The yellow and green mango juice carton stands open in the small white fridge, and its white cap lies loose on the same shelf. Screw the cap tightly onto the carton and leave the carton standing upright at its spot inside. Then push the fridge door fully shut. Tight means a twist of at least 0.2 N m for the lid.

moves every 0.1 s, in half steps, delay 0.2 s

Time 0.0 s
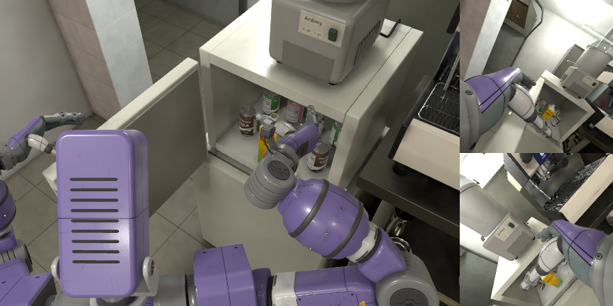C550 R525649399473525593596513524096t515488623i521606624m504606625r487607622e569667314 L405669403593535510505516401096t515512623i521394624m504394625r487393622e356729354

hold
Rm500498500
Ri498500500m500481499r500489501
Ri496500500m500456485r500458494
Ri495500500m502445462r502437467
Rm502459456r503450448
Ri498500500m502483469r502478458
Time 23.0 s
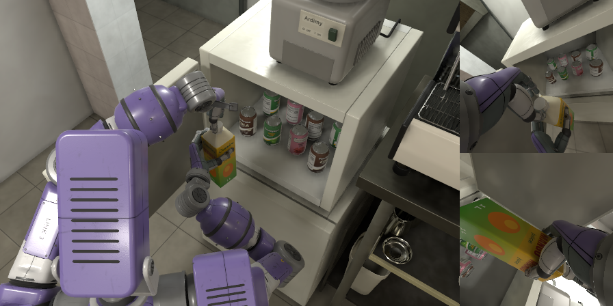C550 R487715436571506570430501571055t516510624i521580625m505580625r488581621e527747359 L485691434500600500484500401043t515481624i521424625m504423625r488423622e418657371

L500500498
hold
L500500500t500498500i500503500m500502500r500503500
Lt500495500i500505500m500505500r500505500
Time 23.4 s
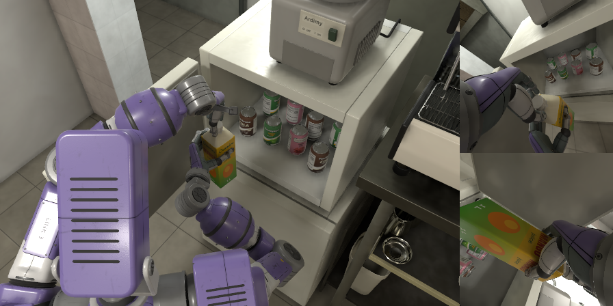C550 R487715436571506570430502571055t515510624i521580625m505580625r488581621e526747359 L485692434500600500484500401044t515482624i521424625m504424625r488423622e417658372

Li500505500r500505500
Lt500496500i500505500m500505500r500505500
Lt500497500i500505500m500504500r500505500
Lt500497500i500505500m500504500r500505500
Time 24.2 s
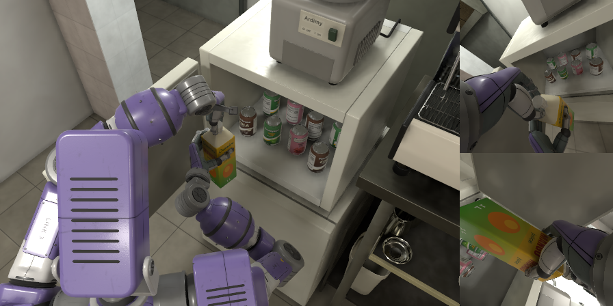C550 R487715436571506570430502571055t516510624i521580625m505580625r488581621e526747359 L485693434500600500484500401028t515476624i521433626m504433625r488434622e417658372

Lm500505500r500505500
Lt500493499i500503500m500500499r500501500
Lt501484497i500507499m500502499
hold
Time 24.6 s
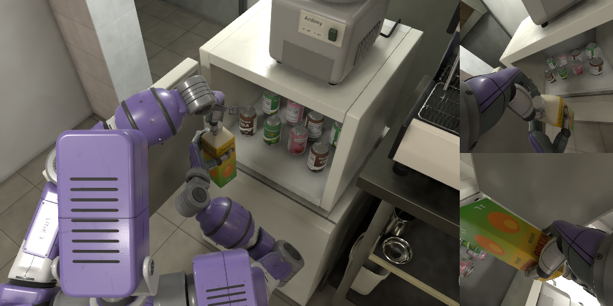C550 R487715436571506570430502571055t516510624i521580625m505580625r488581621e526747359 L485693434500600500484500401027t515477624i521433625m504437625r488440622e417658372

R500498500 L500500498500502500500t501485496i500509498m500505498
R500498500500488502500 L500500500500506502500t501483495i499511497m500506497
R500498498500476502500 L500500500500512500500t501482494i499512496m500507497
R503498497500462500500 L500500500500520500500t501483495
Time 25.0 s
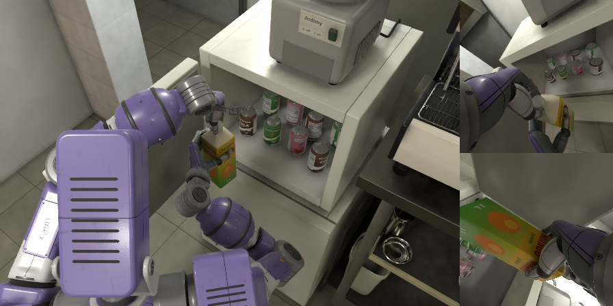C550 R487715436571506570430502571055t515510624i521580625m505580625r488581621e526747359 L485693434500600500484500401024t515473624i521434625m504436625r488440622e417658372

R503498497500454500500 L498500500500524500500m501506498
R503498497500450500500 L498498500500526500500
R503498497500450500500 L500500498500526500500
R503498497500450500500 L500500500500526500500
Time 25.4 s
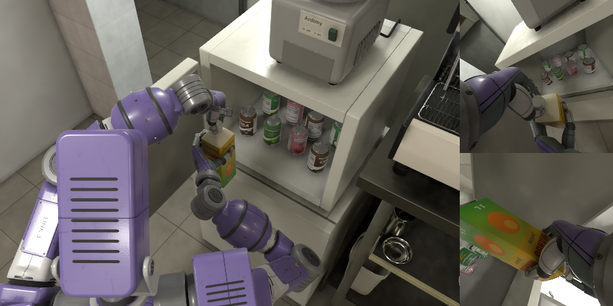C550 R486715437553506585415502553055t515510624i521580625m505580625r488581621e540741353 L485693434500600500472500404023t516473624i521434625m504437625r488440622e414659373

R503498497500450500500 L500500500500528500500e489504505
R501498498500450500500 L500500500500528500500
R502498500500450500500 L500500500500526500500
R502498500500452500500 L500500500500524500500
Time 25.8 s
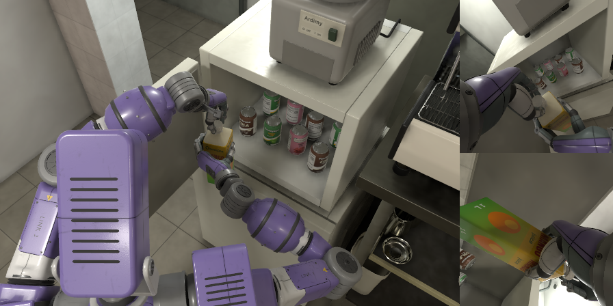C550 R485715437520506598402501520055t515510624i521580625m505580625r488581621e558725344 L485693434500600500454500411023t516473624i521434625m504437625r488440622e411661374

R502498500500454500500 L500500500500522500500
R501496498500460500500 L500498500500520500500e498500500
R504494499500468502500 L500498498500518500500
R503496497500470500500 L500498498500516500500t499482495e500496498
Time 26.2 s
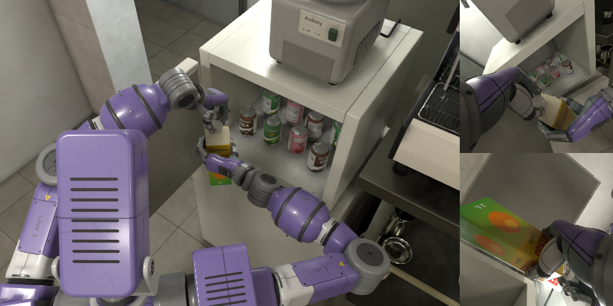C550 R484715437486506599401502486055t515510624i521580625m504580625r488581621e567705340 L485693435500600500439500420023t516473624i521434625m504437625r488440622e409663375

R503498497500468498500 L500500498500516500500
R501498498500462498500 L500502500500520500500
R502496500500456500500 L500500500500524500500e500504500
R500498502500450500500e480524539 L500502500498526500500
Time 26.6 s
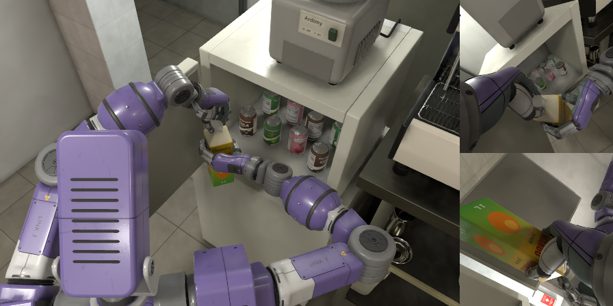C550 R484715436464506593407501464055t515510624i522580625m505580625r488581621e568697343 L485693434500600500430500428023t516473624i521434625m504436625r488440622e409663375

R500496502500450500500 L500500500500526500500
R502502500498448500500 L500504500500526500500
R502496500500452500500 L498498500500526500500
R500496500500458500500 L500500498498522500500e518500496
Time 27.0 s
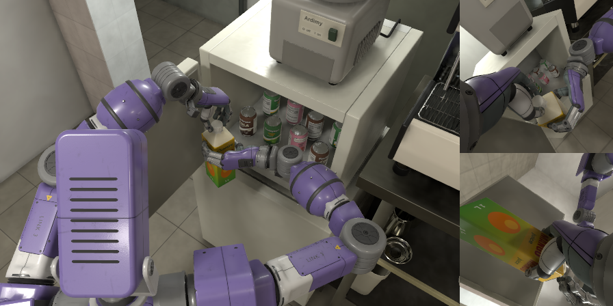C550 R484715436436507577423501436055t515510624i521580625m505580625r488581621e564701350 L485693434500600500419500442023t515473624i521434625m504436625r488440622e410664375

R500496500500468500500 L500498498500516500500
R500496498500482502500t499530495 L500498498500510500500
hold
hold
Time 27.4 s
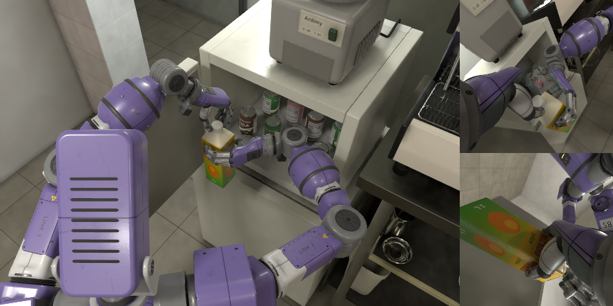C550 R483715435416507554446501416055t515510624i521580625m505580625r488581621e557705361 L485693435500600500411500455023t515473624i521434625m504436625r488440622e413665375

hold
Lt500488497i500508498m500504499
Lt500496499i500502499m500501499
Lt500501500i500499500m500499500r500499500
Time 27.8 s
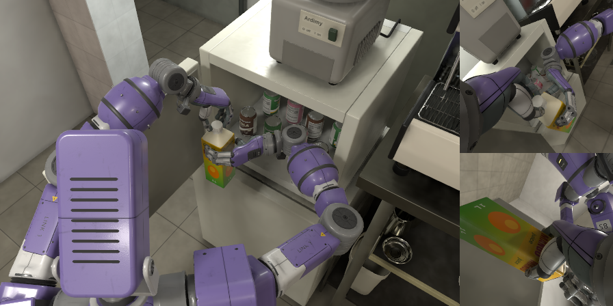C550 R483715435415506552448501415055t515510624i521580625m505580625r488581621e556705362 L485693434500600500410500457023t515473624i521434625m504436625r488440622e413665375

L500500500t500501500i500499500m500499500r500498500
Lt500502500i500498500m500498500r500497500
Lt500502500i500498500m500497500r500497500
Lt500506500i500494500m500492500r500492500
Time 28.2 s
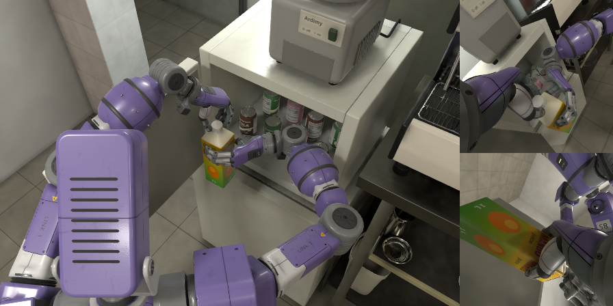C550 R483715435415506552448501415055t515510624i521580625m505580625r488581621e556705362 L485693434500600500410500457027t515475624i521432625m504435625r488439622e413665375

Li500493500m500492500r500489500
Li500495500m500494500r500490500
Lm500497500r500494500
R500498500500504498500 L500498500500498500500
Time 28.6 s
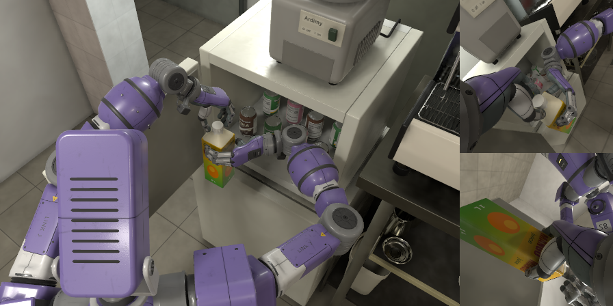C550 R483715435415506552448501415055t515510624i521580625m505580625r488581621e556705362 L485693435500600500410500457038t515480624i521427625m504428625r488430622e414665375

R498498500500516498500 L500498500500490500500
R498496499500534500500 L500498498500482500500
R497496497502550500500 L499500496502472500500
R497496495502562500500 L500500498502466500500
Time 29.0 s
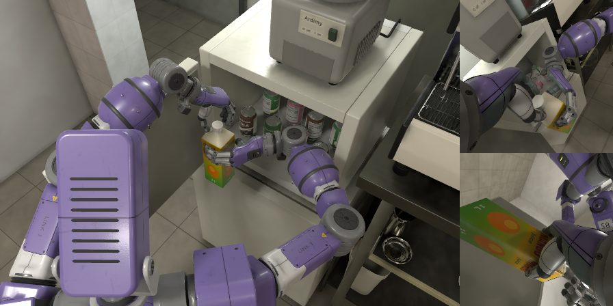C550 R483715435418507556444501417055t515510624i521580625m505580625r488581621e558705360 L485693435500600500411500454042t515481624i521425625m504425625r488425622e413665375

R495496497500568500500 L500500498500464500500
R495496497500564502500 L500498500500466500500
R497498497500550500500 L500498500500474500500e498480492
R499500496500538500500 L500500500500480500500
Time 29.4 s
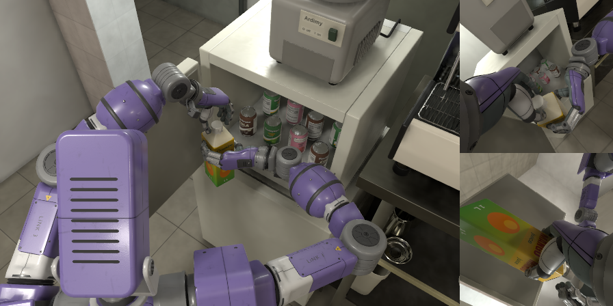C550 R483715436446506584416501446055t515510624i521580625m505580625r488581621e566700346 L485693434500600500423500436042t515481624i521425625m504425625r488424622e410662375

R500498500500530500500 L500500498500484500500
R496500499500528498500t500530495 L500500500500484500500
R493500497500532498500e490566492 L500500500500482500500
R493500497500544500500 L500500498500478500500
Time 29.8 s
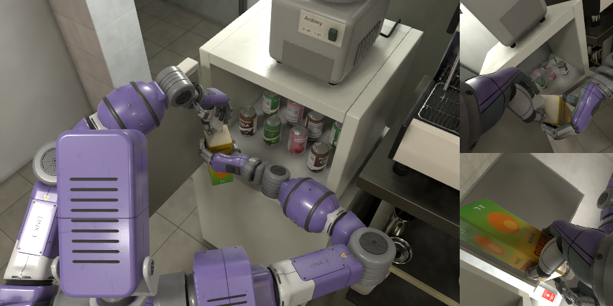C550 R484715437474506596403501474055t515510624i521580625m505580625r488581621e568699341 L485693434500600500435500424042t515481624i521425625m504425625r488424622e409659374

R500498500500554500500 L500498498500472500500
R500490502502564500500 L500498498500468500500
R499492502502568500500 L500500500500464500500e517494494
R497492503502568501500 L500500500500464500500
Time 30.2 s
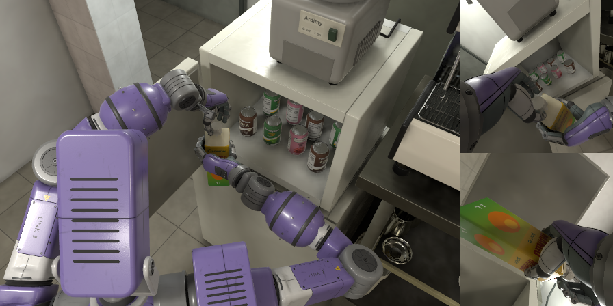C550 R484716437503507600400502503055t516510624i521580625m505580625r488580621e563719341 L485693434500600500447500415042t515481624i521425625m504425625r488424622e410657372

R495492503504566501500 L500500500500466500500e521500495
R494490501502558500500 L501500498500470500500
R494492499502544500500 L500500498500478500500e514504499
R496490501502524500500t497530495 L500498498502488501500
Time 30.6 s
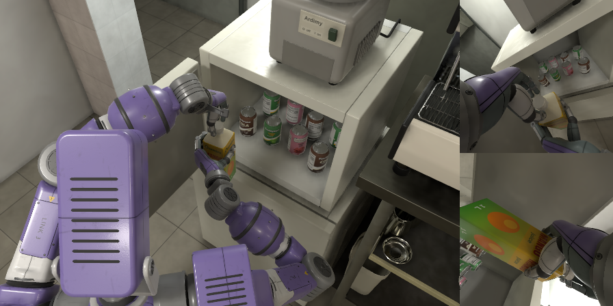C550 R486716437548507588412502548055t517510624i521580625m505580625r488580621e540744349 L485693435500600500470500405042t515481624i521425625m504425625r488424622e414656371

R498494500502508500500 L500500500
L502500500500500500500
hold
L500500498
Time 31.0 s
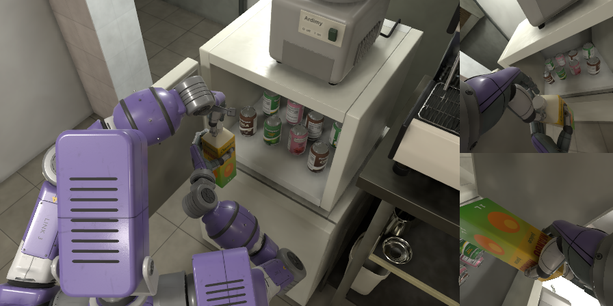C550 R486715437565507576424502565055t516510624i521580625m505580625r488580621e528749355 L485693434500600501480500402042t515481624i521425625m504425625r488424622e416656371

R498496500
hold
hold
Lt500499500r500501500
